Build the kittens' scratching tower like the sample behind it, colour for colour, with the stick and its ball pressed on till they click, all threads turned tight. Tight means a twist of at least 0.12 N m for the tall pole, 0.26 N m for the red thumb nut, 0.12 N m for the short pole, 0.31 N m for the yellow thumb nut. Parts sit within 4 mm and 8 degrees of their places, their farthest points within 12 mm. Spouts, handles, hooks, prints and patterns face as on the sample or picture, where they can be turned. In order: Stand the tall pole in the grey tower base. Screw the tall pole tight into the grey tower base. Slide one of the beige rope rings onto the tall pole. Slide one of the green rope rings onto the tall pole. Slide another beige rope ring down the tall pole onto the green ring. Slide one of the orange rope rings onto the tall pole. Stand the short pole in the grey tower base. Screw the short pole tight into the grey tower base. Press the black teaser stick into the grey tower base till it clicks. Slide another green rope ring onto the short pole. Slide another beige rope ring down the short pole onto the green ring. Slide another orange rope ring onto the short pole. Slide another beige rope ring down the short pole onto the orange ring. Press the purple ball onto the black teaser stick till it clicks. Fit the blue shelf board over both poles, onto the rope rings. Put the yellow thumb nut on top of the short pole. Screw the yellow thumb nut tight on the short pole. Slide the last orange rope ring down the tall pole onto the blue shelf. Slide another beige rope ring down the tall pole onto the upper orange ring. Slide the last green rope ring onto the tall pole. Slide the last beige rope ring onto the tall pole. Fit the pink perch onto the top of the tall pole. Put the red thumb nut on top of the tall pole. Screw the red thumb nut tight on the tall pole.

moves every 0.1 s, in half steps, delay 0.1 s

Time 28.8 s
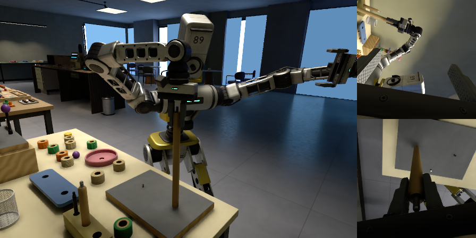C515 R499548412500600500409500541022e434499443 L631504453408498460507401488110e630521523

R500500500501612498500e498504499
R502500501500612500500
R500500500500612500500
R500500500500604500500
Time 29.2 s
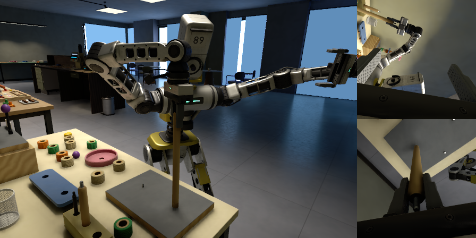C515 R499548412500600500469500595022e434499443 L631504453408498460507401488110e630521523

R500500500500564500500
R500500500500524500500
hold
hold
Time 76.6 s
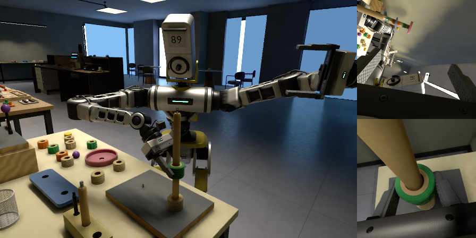C515 R501590410561564453439500421054e401551465 L575504400401498512500401486110e610521461

R500576500
R499552502
R499530502
R500512500
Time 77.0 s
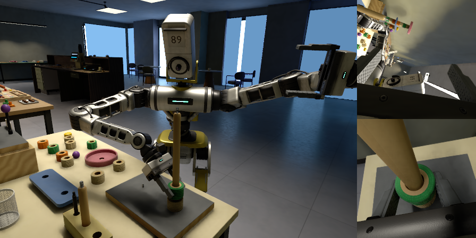C515 R501608410561564453439500421054e403561466 L575504400401498512500401486110e610521461

hold
hold
R500502500500500500518
hold
hold
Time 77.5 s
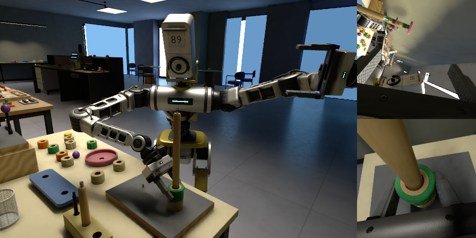C515 R501609410561564454439500421072e403561466 L575504400401498512500401486110e610521461

R500500500
R495496504
R486490510
R467482522
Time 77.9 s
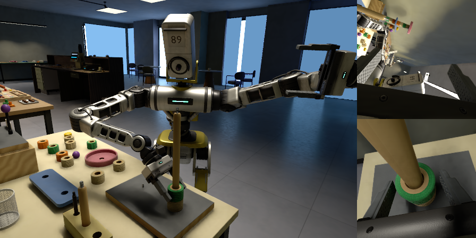C515 R500608411561564453439500421072e402561466 L575504400401498512500401486110e610521461

R449476536
R431478546500498500500e439466559
R420486551500496500500e438466572
R412498553500494500500
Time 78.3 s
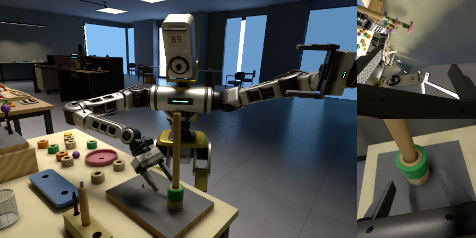C515 R488604419561564454440500420072e393557475 L575504400401498512500401486110e610521461

R404506555500492500500
R401510556502492501500
R402512554502492501500
R402512554500492500500
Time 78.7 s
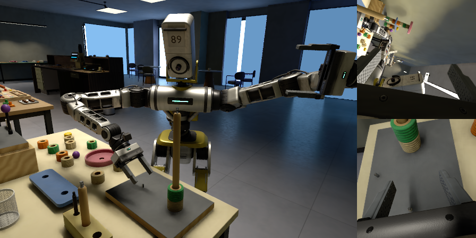C515 R467605431563564457444500417072e380551496 L575504400401498512500401486110e610521461

R401512556500492500500
R401512556500492500506
R401512556500492500500
R402512554500492500500
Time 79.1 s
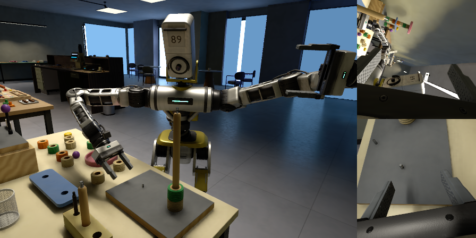C515 R446608443566564460448500415078e375550521 L575504400401498512500401486110e610521461

R404510555500492500500
R404510555500492500500e513496572 Le500500500
R402512554499492502500e514502561
R410510549499492502500e514500545
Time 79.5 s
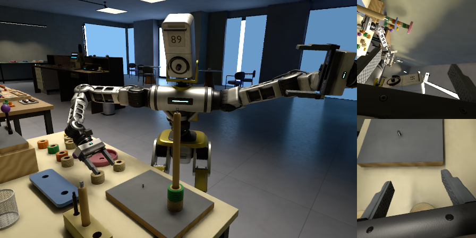C515 R425610455568564464453500412078e377547539 L575504400401498512500401486110e610521461

R423510544502492501500e508498529
R444508533e504500517
R464506520500496500500e502500511
R482502510e500500504
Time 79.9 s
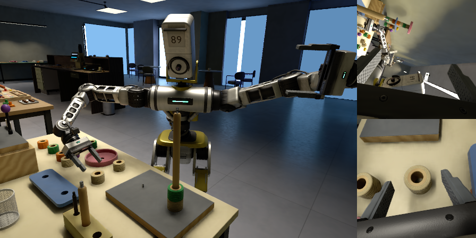C515 R410611463569564466456500410078e379547547 L575504400401498512500401486110e610521461

R491500504e499500502
R497500501e500500500
Re498500499
hold
hold
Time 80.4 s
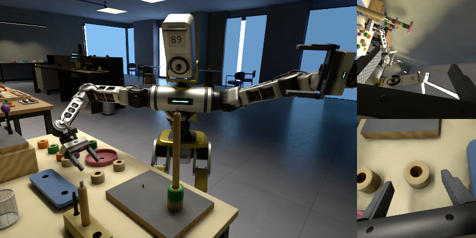C515 R408612464569564467457500410078e379547547 L575504400401498512500401486110e610521461

R508510498
R516522494
R525536490
R532544487502502501500
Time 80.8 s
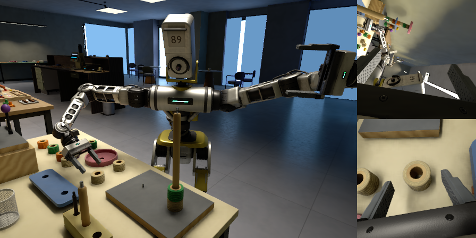C515 R410615463569564467457500410078e379547546 L575504400401498512500401486110e610521461

R530544486
R524538489
R517528492
R513520494
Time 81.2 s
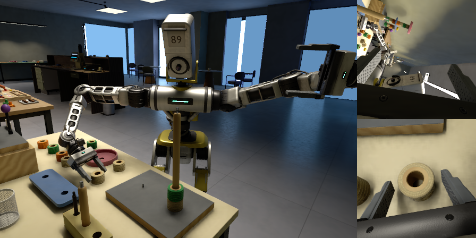C515 R417624460569565467457500410078e377548538 L575504400401498512500401486110e610521461

hold
hold
hold
R500500500500500500460
R500500500500500500460
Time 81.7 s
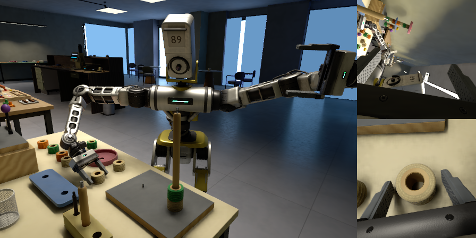C515 R418625460569565467456500410078e376548537 L575504400401498512500401486110e610521461

R500500500500500500460
R500500500500500500490
R500500500500500500490
R500500500500500500490
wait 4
R500488500
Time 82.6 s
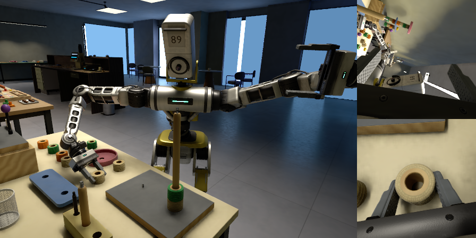C515 R418625460569565467456500410054e376548537 L575504400401498512500401486110e610521461

R501472498
R509448494
R521430489
R536420480500502500500
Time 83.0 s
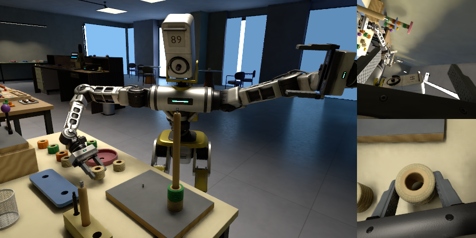C515 R420615459569565467456500410054e377547541 L575504400401498512500401486110e610521461

R550418470500504500500e501500506
R559418466498506499500e497504493
R565418465498506499500e496504481
R566418463501506498500
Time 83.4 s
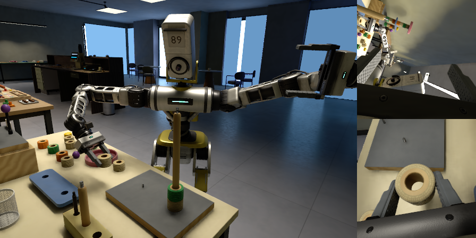C515 R430600453567565464453500412054e378547541 L575504400401498512500401486110e610521461

R564418462501506498500
R564418462500506500500
R565418465498506499500
R565418465499506497500
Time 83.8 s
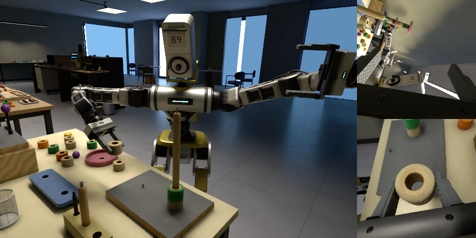C515 R445580444565565461450500414054e375547529 L575504400401498512500401486110e610521461

R564418462501506498500
R564420462500506500500
R564420462498506499500e511472412
R563418464499506497500e518458415
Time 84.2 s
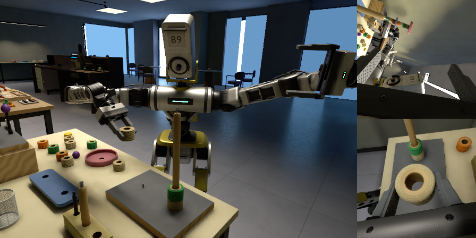C515 R458565437564565459446500416054e375545515 L575504400401498512500401486110e610521461

R563418464501506498500e527452413
R565420465500506500500e533454414
R565420465500506500500e540450419
R563420464498506499500
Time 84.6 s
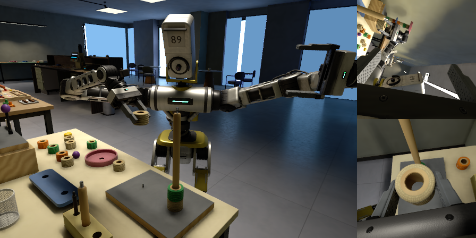C515 R472547429563565457443500418054e381535496 L575504400401498512500401486110e610521461

R560422465498506499500
R553432469
R544444476500504500500
R528462485
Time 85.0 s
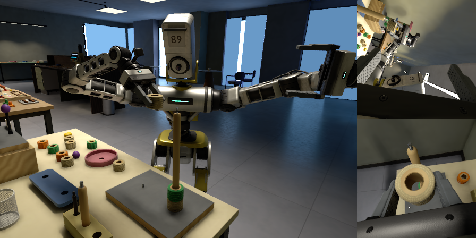C515 R485531422561565454440500420054e393522480 L575504400401498512500401486110e610521461

R516478489498502499500
R506490494
hold
hold
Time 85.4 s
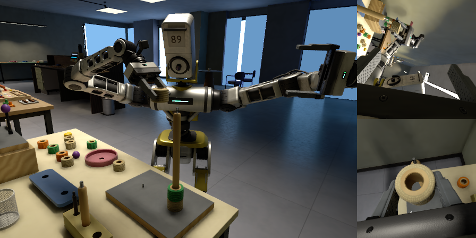C515 R487527420561564453439500421054e396521478 L575504400401498512500401486110e610521461

hold
R510500492
R522500483
R540500471
R551498464
